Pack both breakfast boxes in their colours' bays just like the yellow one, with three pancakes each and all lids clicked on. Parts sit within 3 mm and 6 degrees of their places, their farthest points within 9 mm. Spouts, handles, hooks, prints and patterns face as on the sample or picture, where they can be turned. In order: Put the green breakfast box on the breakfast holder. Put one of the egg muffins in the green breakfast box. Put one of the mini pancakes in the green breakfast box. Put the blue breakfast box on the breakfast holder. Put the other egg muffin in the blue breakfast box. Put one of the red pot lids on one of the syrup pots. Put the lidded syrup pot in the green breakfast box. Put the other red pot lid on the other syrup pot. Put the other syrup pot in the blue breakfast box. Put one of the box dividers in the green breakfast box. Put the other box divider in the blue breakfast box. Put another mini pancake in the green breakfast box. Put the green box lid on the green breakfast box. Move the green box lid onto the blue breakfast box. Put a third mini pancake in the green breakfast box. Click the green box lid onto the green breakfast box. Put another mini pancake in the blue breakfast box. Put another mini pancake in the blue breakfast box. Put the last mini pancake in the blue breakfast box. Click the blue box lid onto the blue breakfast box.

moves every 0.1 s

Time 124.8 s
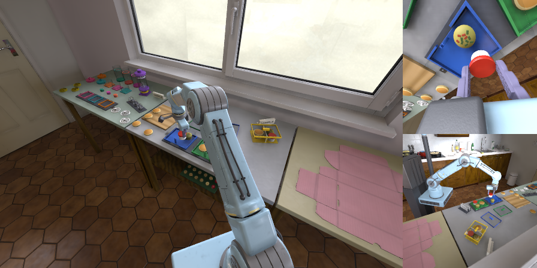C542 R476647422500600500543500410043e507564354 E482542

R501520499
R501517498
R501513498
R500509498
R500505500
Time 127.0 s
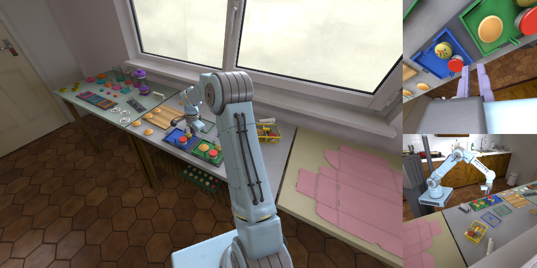C542 R495640410500600501562501422012e521548345 E482542

R543499473500487500500
R544501473499487500500
R544500472499487500500
R543500473500488500500
R544500472500487500500
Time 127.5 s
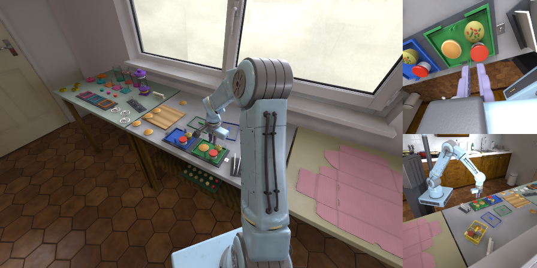C542 R519640395499600500579501439012e535538334 E482542

R543500473500487500500
R543501474500487499500
R543503474500487499500
R541508475500488500500
R536513478499489500500
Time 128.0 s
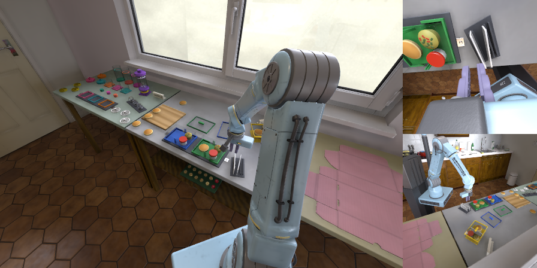C542 R541642380500600501592501460012e547532325 E482542

R523516485499492500500
R509515494500496500500
R502510498
R501505499
hold
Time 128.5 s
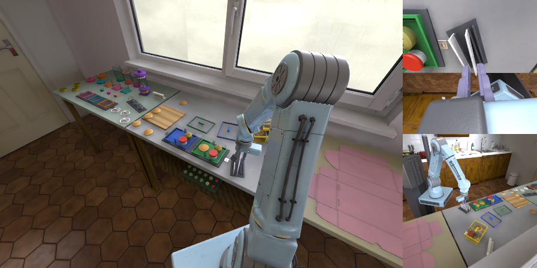C542 R548648376499600500594501467012e551534326 E482542

hold
hold
R500507500
R500515500500500499500
R500519500e503509513
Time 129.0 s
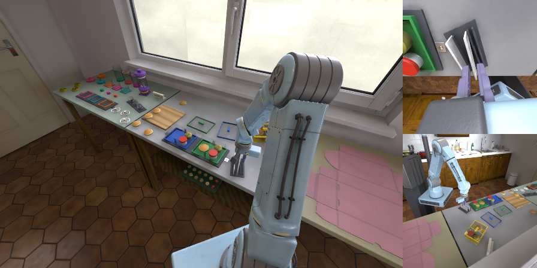C542 R548653376500600500594500467012e551535328 E482542

R500517499e504508512
R502511499
R502505499
hold
R501500500
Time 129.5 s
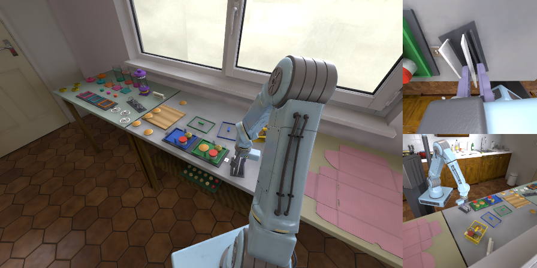C542 R548657376500600500594500467012e552538332 E482542

R500500500500500500487
hold
hold
hold
hold
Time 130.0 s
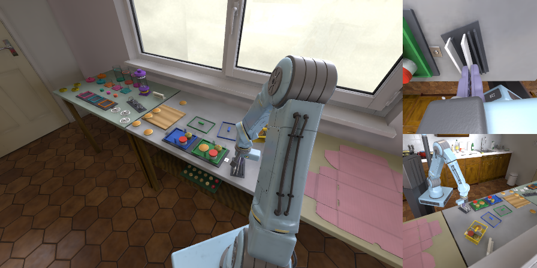C542 R548657376500600500594500467002e552538332 E482542

hold
hold
hold
R500491500
R500480501
R497468503501502500500
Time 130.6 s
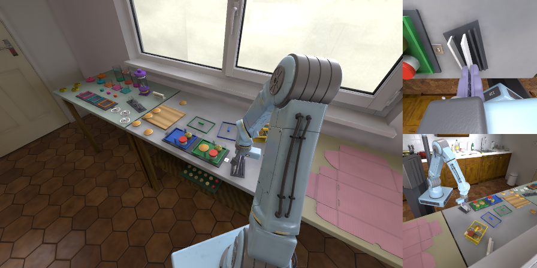C542 R548653376500600500594500467002e552536329 E482542

R492461506501504500500
R482463512501506499500
R473469519502506499500
R466481525502506500500
R462489527502506500500
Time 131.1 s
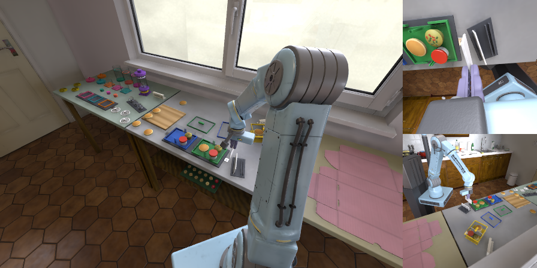C542 R538635384501600503591500458002e544531322 E482542

R460497529502506500500
R459501528502506499500
R462506527502505499500
R467509524502505500500
R479512516
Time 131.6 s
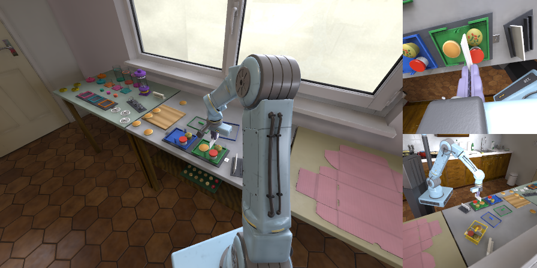C542 R517636398503600506586501448002e534537333 E482542

R491512508501502500500
R497508503
R498504501
hold
hold
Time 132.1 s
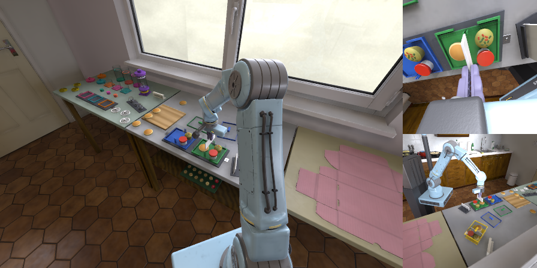C542 R514640401503600507585501447002e532539336 E482542

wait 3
R500501500
R500504500499499499500
R500506500e502503504
R500506500
R500506500
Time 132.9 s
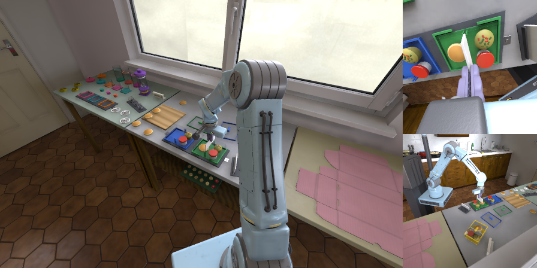C542 R514642401504600506585500448002e532540338 E482542

R499505499
R499503498
R499501498
R499501500498500501500
R500502501497499502500
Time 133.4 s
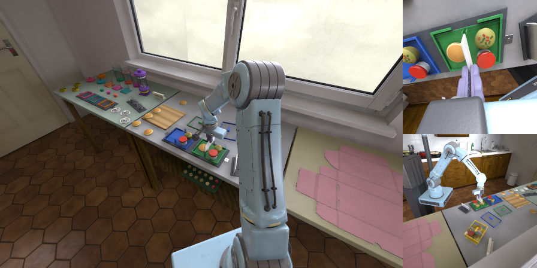C542 R514644400503600504585500448002e532541339 E482542

R501504501496500503500
R501504501497500502500
R500505501498500501500
R500505500
R500505500
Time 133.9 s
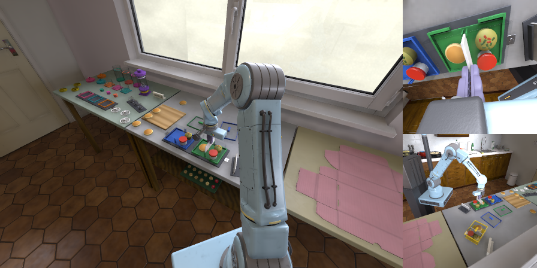C542 R514646401500600501585500448002e534543341 E482542

R500506500
R500506500
R500506500
R500506500
R500506500
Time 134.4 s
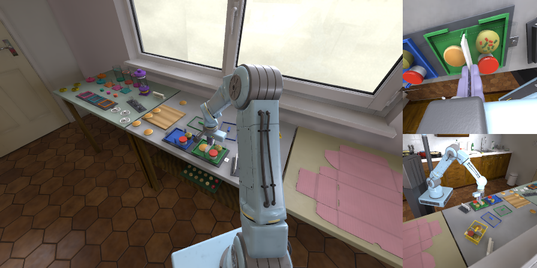C542 R514650401500600501585500448002e534545343 E482542

R500505500
R500505500
R500506500
R500506500
R500506500
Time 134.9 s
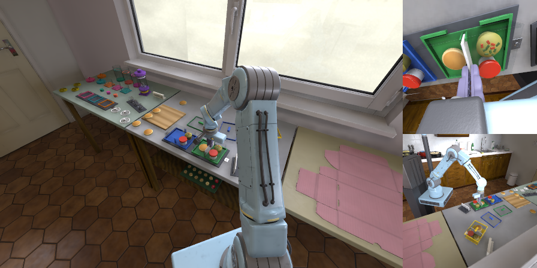C542 R514653401500600501585500448002e533546344 E482542

R500506500
R500506500
hold
hold
R501500500
hold
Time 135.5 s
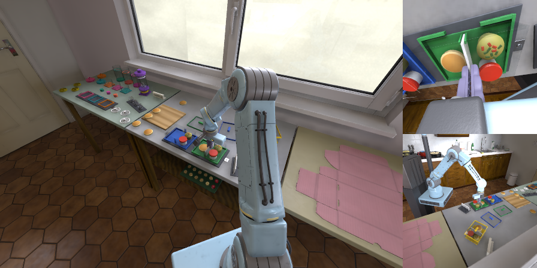C542 R514655401500600501585500448002e533547346 E482542

R500500500500500500510
R500500500500500500503
hold
R500499501
R499497501
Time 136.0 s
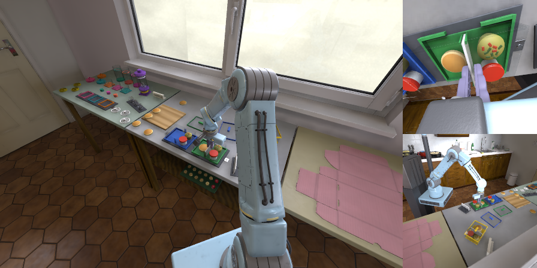C542 R514654401500600501585500448008e533547346 E482542

R499491501
R499484500500500500505
R507478494500497500500
R516476487500492500500
R526480479500489500500
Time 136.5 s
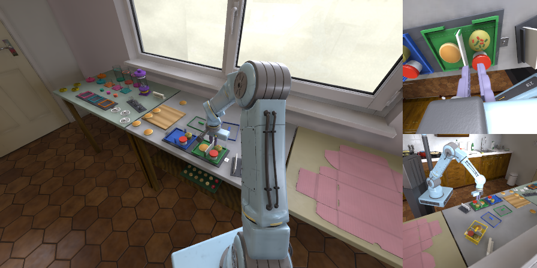C542 R518645397500600501589500454013e536542340 E482542

R533489473499488500500
R537496471499488500500
R537500470500488500500
R534503472500489501500
R532507474499489500500
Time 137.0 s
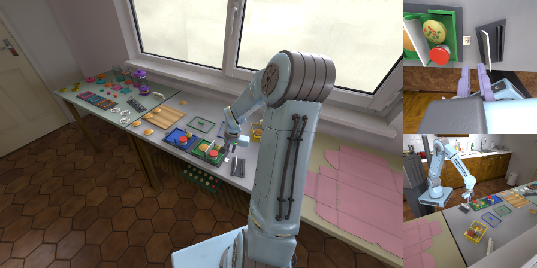C542 R537644382500600500597500475013e546534328 E482542

R523511482499492500500
R512512490500496500500
R504510497e506503504
R501505499
hold
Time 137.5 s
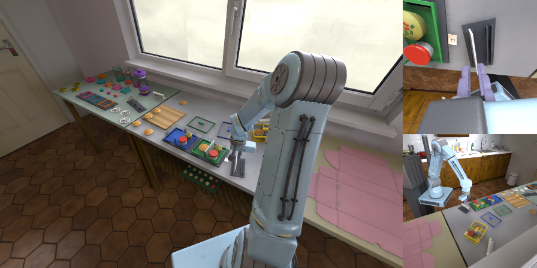C542 R542648378500600500598500480013e551534327 E482542

hold
R502508501500502500500
R505517502500503500500
R505521502500503500500
R503518501500503500500
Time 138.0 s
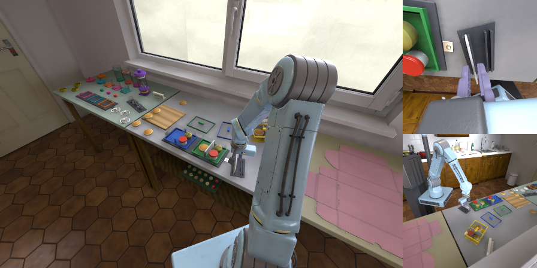C542 R544655378500600500597500477013e551537332 E482542

R502512500
R502506500
R502501499
hold
hold
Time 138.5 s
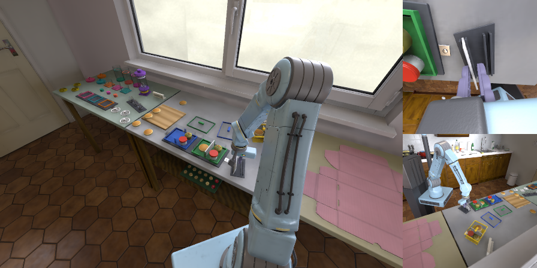C542 R545657378500600500597500476013e552539334 E482542

R500500500500500500487
hold
hold
hold
hold
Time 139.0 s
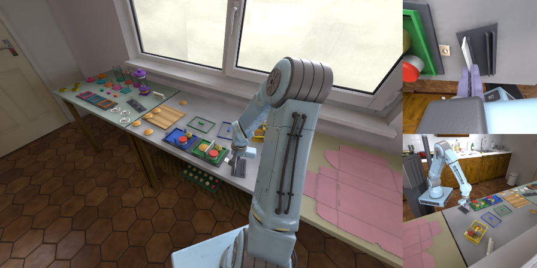C542 R545657378500600500597500476002e552539334 E482542

hold
hold
hold
R500490500
R499479500
R496466502501502499500
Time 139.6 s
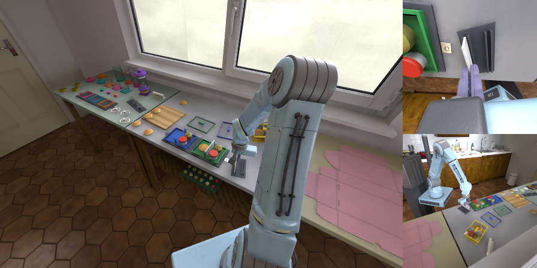C542 R545653378500600500597500476002e551537331 E482542

R492459506501503499500
R483460512501504499500
R474466518501505500500
R465477523501504499500
R461487525501504499500
